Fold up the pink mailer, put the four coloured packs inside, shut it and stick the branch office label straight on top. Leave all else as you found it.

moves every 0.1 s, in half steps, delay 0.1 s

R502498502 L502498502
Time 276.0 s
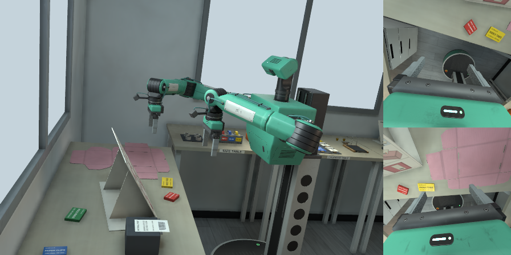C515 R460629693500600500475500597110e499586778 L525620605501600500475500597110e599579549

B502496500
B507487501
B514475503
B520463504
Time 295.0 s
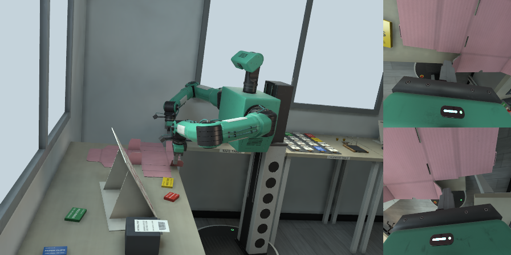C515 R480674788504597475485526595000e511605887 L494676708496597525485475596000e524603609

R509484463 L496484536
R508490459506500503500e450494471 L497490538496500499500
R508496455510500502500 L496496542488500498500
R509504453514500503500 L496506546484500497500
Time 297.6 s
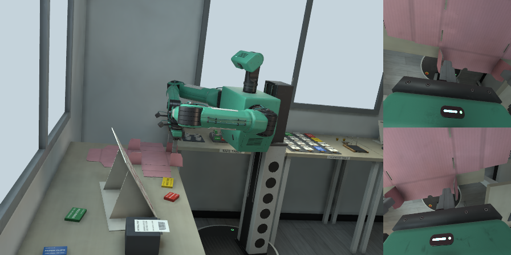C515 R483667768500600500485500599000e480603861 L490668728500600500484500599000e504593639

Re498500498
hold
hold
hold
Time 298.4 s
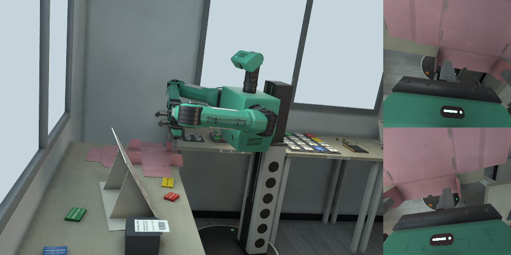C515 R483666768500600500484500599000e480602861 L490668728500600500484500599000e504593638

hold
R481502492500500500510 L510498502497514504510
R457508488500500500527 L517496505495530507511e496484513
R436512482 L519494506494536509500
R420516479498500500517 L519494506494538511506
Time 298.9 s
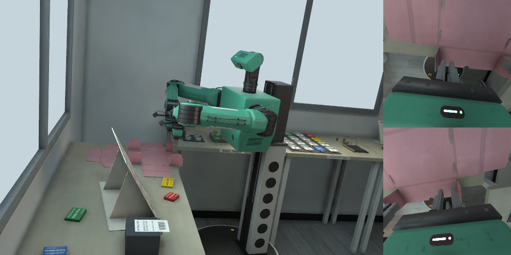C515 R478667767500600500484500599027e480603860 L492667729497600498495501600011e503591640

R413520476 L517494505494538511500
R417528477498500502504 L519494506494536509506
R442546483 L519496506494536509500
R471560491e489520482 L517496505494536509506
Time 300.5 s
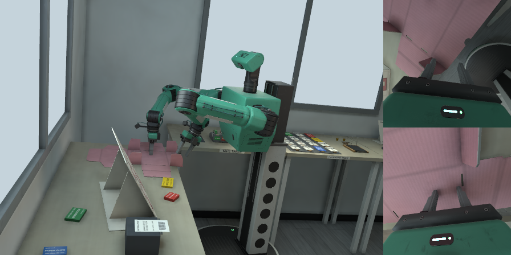C515 R456684761499600499484501599048e474610851 L501675733460591493581539545056e498583660

L493542507482532509500
L487546506484532509500
L475542502486524508500
L466530496491516504500e499502516
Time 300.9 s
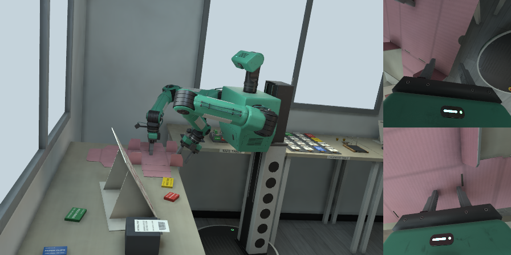C515 R456684761499600499484501599048e474610851 L500683735453588492585547522059e497585666

L470504497e502488498
L482476497500502500493
L487456496500500500500
L478446496500500500487
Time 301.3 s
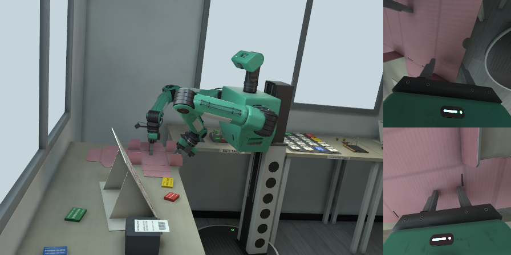C515 R456684761499600499485501599048e474610851 L494684734451587492586549514053e498581666

R504520501498498498500 L470446497502500490500
L464454496504498480488
L469470494505498472500
L475488493506498467490
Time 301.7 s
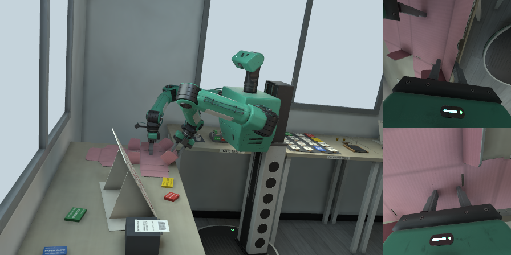C515 R456684761499600499485501599048e474610851 L489675733458590493589543514030e500575660

L480500496506500465500
L482506497507500463491e502526468
L488512498507498461500e499536473
L492514497506498465500e498540479
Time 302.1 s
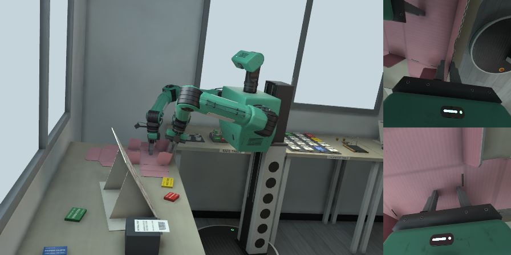C515 R456684761499600499485501599048e474610851 L485674733483598497597517515013e501578652

L496510497504500478500
hold
hold
L498500500500498500488
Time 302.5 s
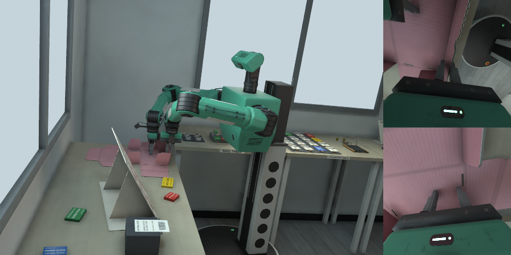C515 R456684761500600499485501599048e474610851 L484676732500600500599500515012e501583650

hold
hold
hold
hold
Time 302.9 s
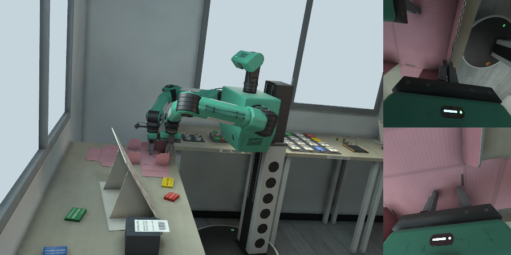C515 R456684761500600499484501599048e474610851 L483676733499600500599501515003e501583650

L506502499
L508504499
hold
hold
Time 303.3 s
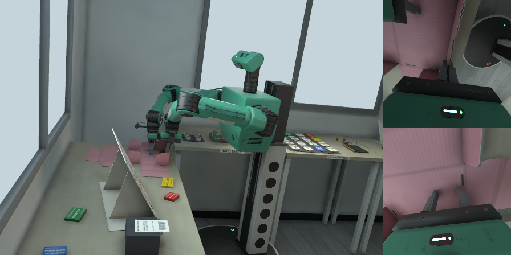C515 R456684761500600499484501599048e474610851 L483676733498600499599502515003e501583650

R499496504499500492500
R492474509503500484491
R478462522504498476500
R470462533506498467485
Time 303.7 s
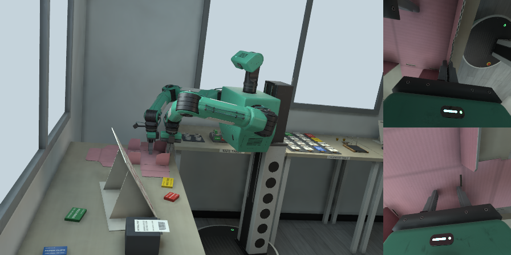C515 R455683762505600500485500599047e474609851 L483676733499600499599502515003e501583650

R470476533505500462500
R471490525505500462500
R477500514507500463500
R479502504507500463497
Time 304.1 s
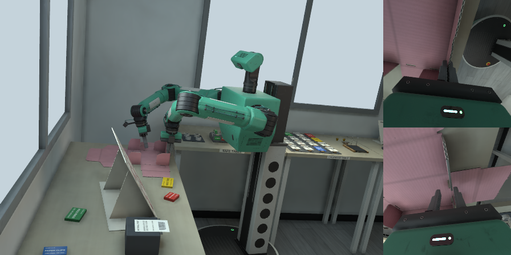C515 R448678769532595504484501599032e473608848 L484676733499600499599501515003e501583650

R480504498507500463500
R482504497506500465500
R483504495507500463500
R483502495507500463497e476520422
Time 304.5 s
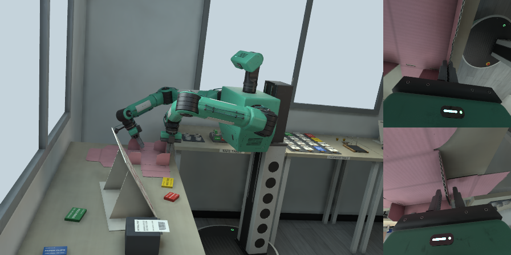C515 R443679769560580509484501599029e467614833 L484676733499600499599501515003e501583650

R481502494507498463500e475510412
R483502495506498467500e479506413
R489500496504500480500e490506443
hold
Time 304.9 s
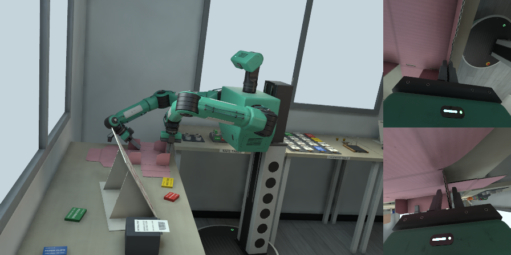C515 R439679769577562512484501599026e463615820 L484676733499600499599501515003e501583650

hold
R504500499502500500474
hold
R502498498
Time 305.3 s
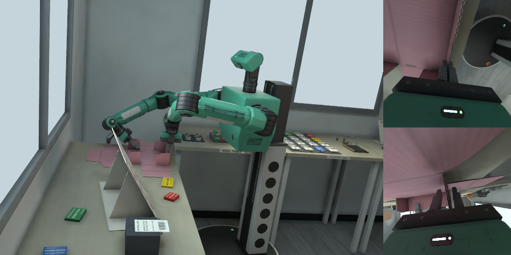C515 R438679769579560512484500599026e463616818 L484676733499600499599501515003e501583650

hold
hold
hold
R507498497497500516500
R511498498494500531500
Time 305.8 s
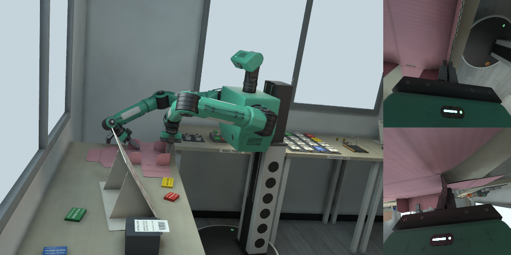C515 R438679769579560513484500599002e463616818 L484676733499600499599501516003e501583650

R512498500493500537500
R512500500493498537500
R511502498493498537500
R511502498493498539500
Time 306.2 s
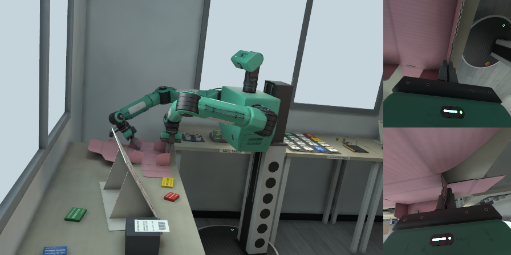C515 R439679769561578510484500599003e465609831 L484676733499600499599501516003e501583650

R513502498493500539500e518478548
R513502498493500537500e520478548
R513504498493498537500e520482544
R511504498493498539500
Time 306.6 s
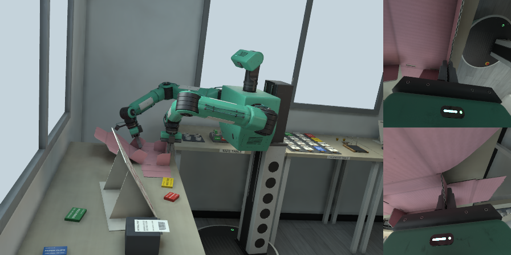C515 R441679769534594505485500599003e470603844 L484676733500600499599500516003e501583649

R510504500493498537500
R510504500493500537500
R510506500493500537500
R510506500495498538500
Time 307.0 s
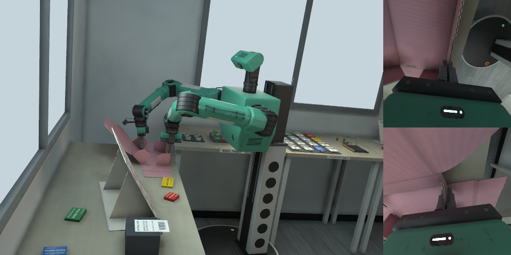C515 R442680769509600501484500599002e474601851 L484676733500600500599500516003e501583649

R510508500496498536500
R510508500496500536500
R510508500496500536500
R510510500494498535500
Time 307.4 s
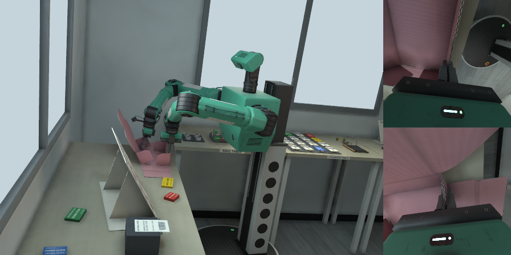C515 R444681769477597496485500599002e479602859 L484676733500600500599500516003e501583649

R510510500494498535500
R510510500496500536500e508516512
R508510499496500534500
R508510499496498532500
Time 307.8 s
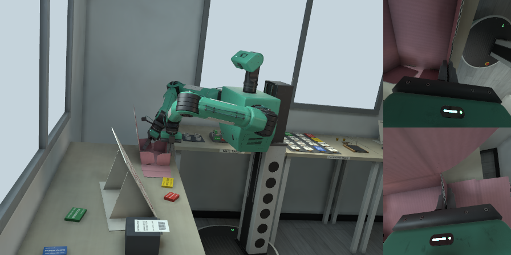C515 R445682770453588492485500599002e481605862 L484676733500600500599500516003e501583649

R506512499496498520500
R504514499
R505514497
hold
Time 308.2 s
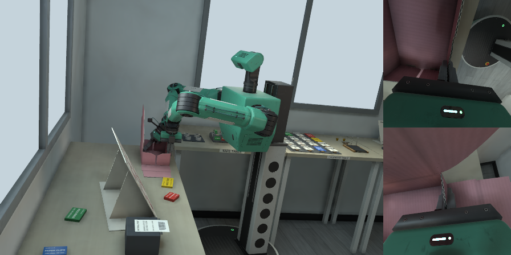C515 R445683770441580490484500599002e482608863 L484676733500600500599501516003e501583649

hold
L502504500500500498511
hold
R504514499
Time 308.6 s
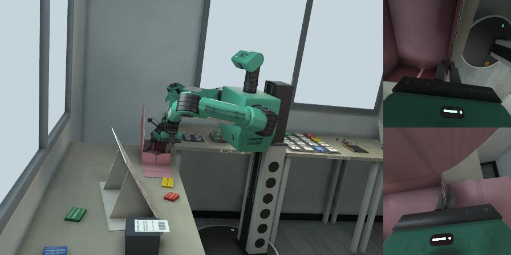C515 R445683770441580490484500599002e482608863 L484677733500600500599500516014e501584649

hold
L502484498500496500500
L502462498500492500500
L501440492502484500500
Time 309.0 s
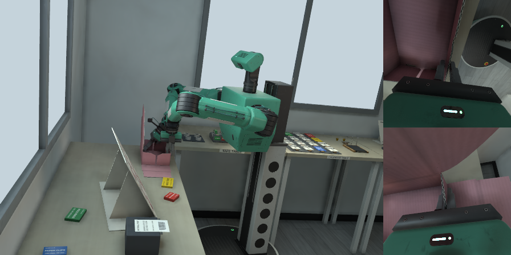C515 R445683770441580490484500599002e482608863 L484675733500600500598500518014e501583649

L499426482502476500500e519458473
L499436469502470500496e523462465
L498460457504464499500e527474452
L497482449506462499496
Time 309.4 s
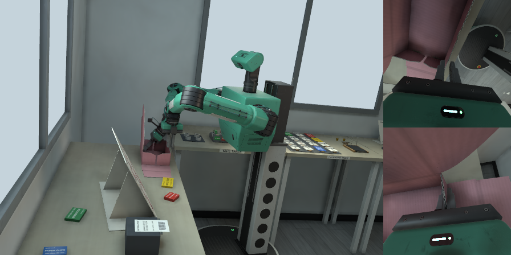C515 R445683770441580490484500599002e482608863 L484661728500600501593500536009e505575644

L496490444506462499500
L496492444506464499500
L494494444507462497500
L494498444507462497500
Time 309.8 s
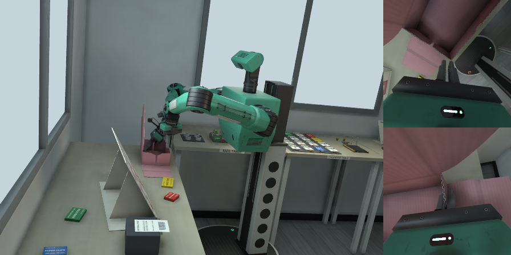C515 R445683770441580490484500599002e482608863 L483659716500600506579496561007e511574632

L496500444507464497500e533500451
L494500444507464497493
L494500446509464496500
L494506446509464496500
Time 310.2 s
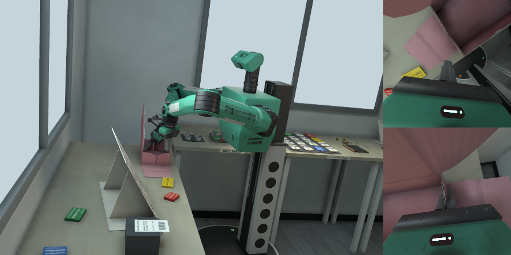C515 R445683770441580490484500599002e482608863 L481659703500599513556490582000e521575617

L494508446509464496500
R504512499498500500500 L494508446509464494500
R504510499492500499500 L492510446511464494500e538516458
R504508499488500500500 L491512448511466494500e538516460
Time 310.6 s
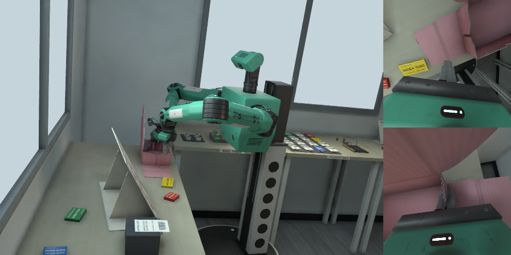C515 R445683770441580489484502599002e483608864 L479661692499598520531481593000e529578608

R504506501486500499500 L492514446511466494500e540518460
R502504502486500499500 L491514448511464494500
R502502502486500499500 L491514448511464494500
R502500502490500500500 L491518450511466494500
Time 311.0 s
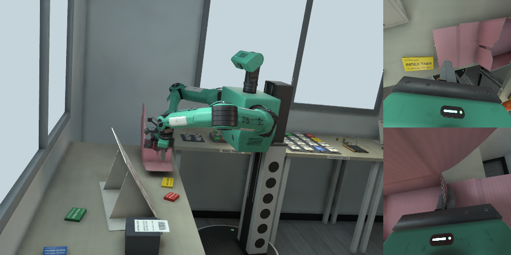C515 R446682770443580481484511598002e486608867 L477664681498596527508473596000e536581601

L491530452511466494500
L491544470509472496500
R500500500498502502500 L494560499504486499500
L494568519502494500500e469528517
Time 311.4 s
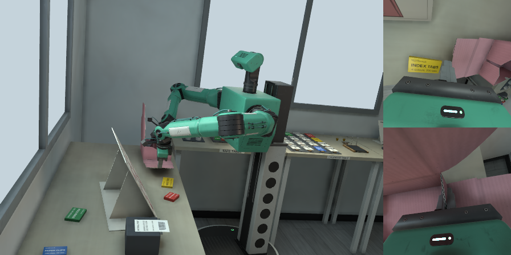C515 R446682770443580479484514598002e487609869 L475672673495594533486466593000e543588596

L497568530
R500502500501500504500 L497538538502500500500
R500504500508500503500 L496492546508500501500
R501508496511500504500 L493452552515500505500
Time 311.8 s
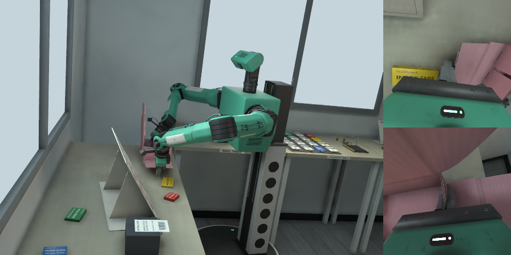C515 R445682771443580483485510598003e486608868 L474682681494593536484464592000e536593599

R502510490511498504500 L492436553518502503500
R500512498511500506500 L493434550520502504500e497492504
R500514498509498504500 L492436553522500504500
R500514500508498503500 L494444554524500504519
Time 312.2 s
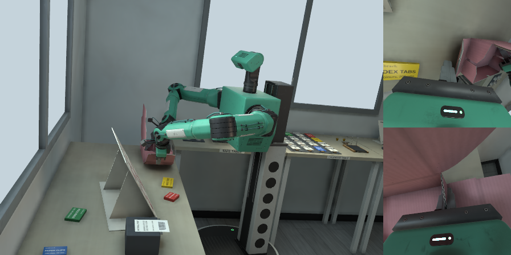C515 R446683770441580488484503599002e484608864 L472670691492588547486452587000e536592600

L493456552526500505500
L492472545526500505540
L494486542526500505528
L495498540524500504535
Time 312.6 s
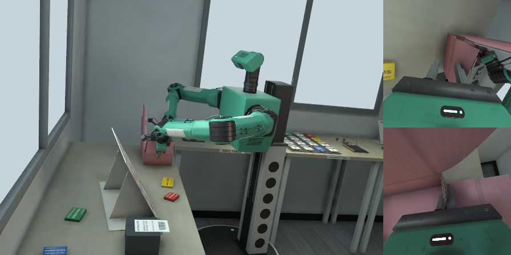C515 R446683770441580490484501599002e483608863 L470662702490578562487437576046e535595599

L495512538522500504500e491538506
L493516548518500503509e481536515
L493514562516500503500e469538527
L492512566510500502492e464530532
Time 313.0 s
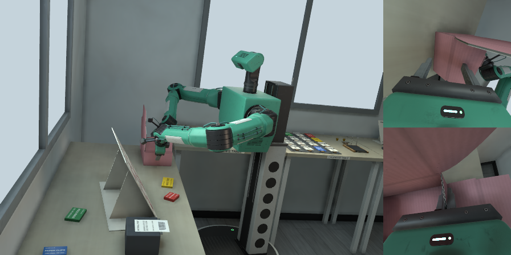C515 R446683770441580490484500599002e482609863 L469665713488566574489425565076e532605602

L491510559e461514536
L494510544494502499500e459484537
L500512524478502496500
L500512512465500494496
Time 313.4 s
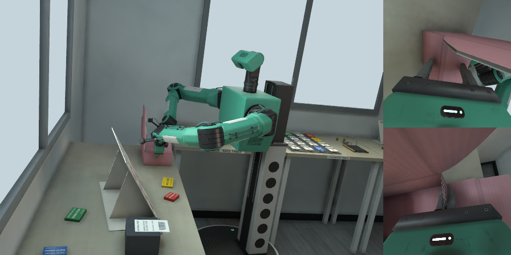C515 R446683770441580490484500599002e482608863 L467667722488567573489426566068e526605607

L501512508461500493500
L501512508462500495495
L501514506462500495500
L501514506462500495494
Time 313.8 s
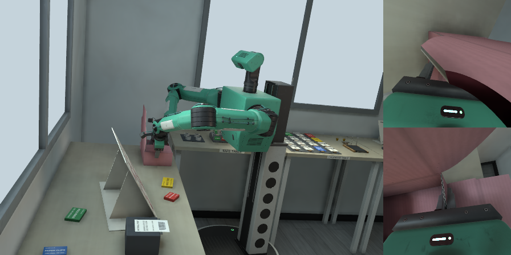C515 R446683770441580490484500599002e482608863 L467669722491585551486448584061e517589618

L501514504463500493500e464450575
L501516504465502494493e465458579
L502518502465502494500
L502524502464500496490
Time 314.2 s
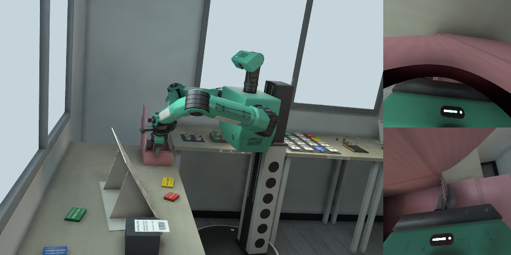C515 R446683770441580490484500599002e482608863 L467672722496597525484475596051e509577633

L502530500464500496500
L502538502472502495490
L502546500485502495500
L500542500496500499492
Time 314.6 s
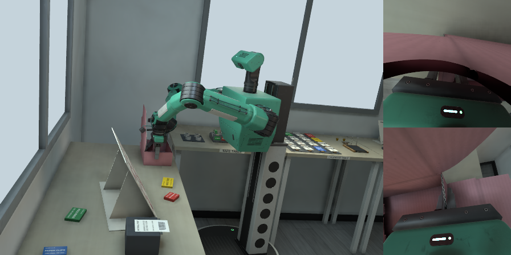C515 R446683770441580491485500599003e482608863 L467677721500600500484500599037e504573649

L500526498502500500494
L502512498502502500490
L503504496502502500490
R501514496 L503498492502500500490
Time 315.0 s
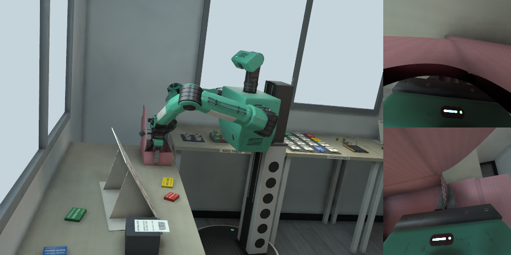C515 R446683770441580491485500599002e482608863 L468681720500600499484501599031e502575651

L502496490500500500490e503496494
L502496488e503496496
L502498488500500500472e503496494
hold
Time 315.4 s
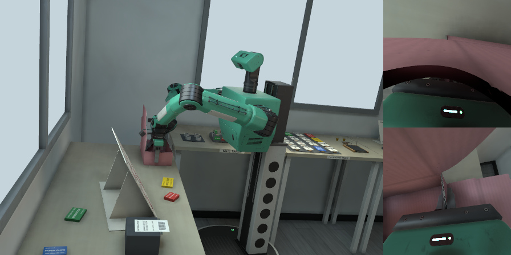C515 R446683770441580490484500599002e482609863 L468681719500600502483498599023e503575648

hold
L501504496
L500512498
L499514504
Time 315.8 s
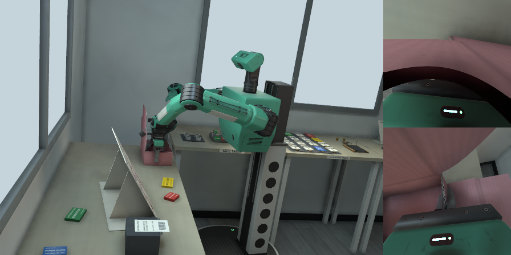C515 R446683770441580491484500599002e482608863 L468681717500600501482500598009e504574648

hold
hold
hold
R501508496500498502522
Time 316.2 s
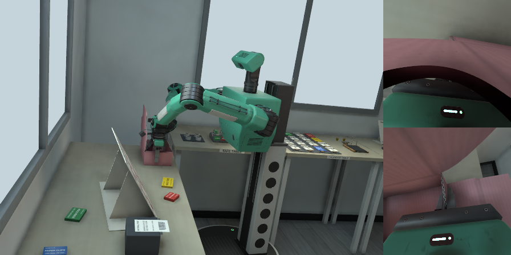C515 R446683770441580491485500599002e482608863 L468681717500600499482501598009e503574649

R503502496
R514484499
R532462504500500502500
R547434509500500500500e514470521
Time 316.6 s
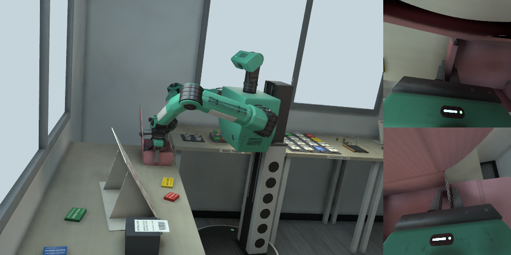C515 R448681770441580490484500599024e483608863 L468681718500600499483501599009e503574649

R552420514499500494493e522460526
R543428520497498481500e534458539 Le496512501
R526446525496496469495
R511460526495496462500
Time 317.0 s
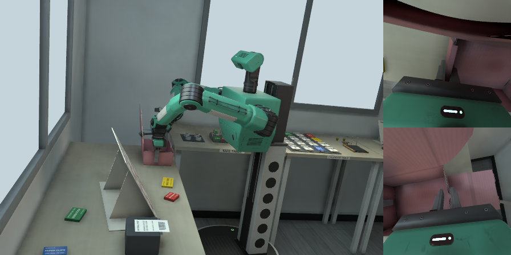C515 R457666774449585489483503599012e488601870 L468681718500600500483500599009e503575649

R503468527495496460496
R499474526495496462500
R499478530495498462500
R497480538493498462500 L502512500506502501500
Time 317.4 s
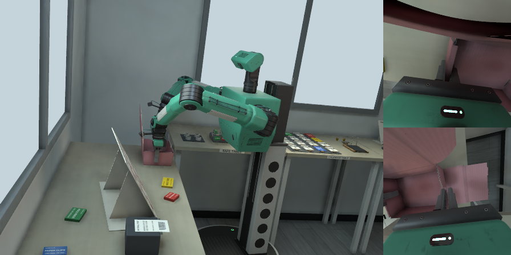C515 R458659780476596484482512598007e496596877 L468681718500600500483500599009e503575649

R495484548490496464493 L502510498512502502500
R490496565489496470500 L502510498516502503500
R487510585488496475500 L502510498516500503500
R486522597488498486500 L502510498516500503500
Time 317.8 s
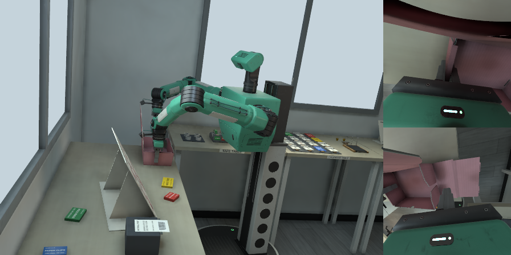C515 R456657792500597476484523596000e504597883 L468681717499600507484493598009e505576645

R484532597489500494500 L502510498514500503500
R484540591490500498500
R486548577492500501500 L502510500504500501500
R495560540494500499500
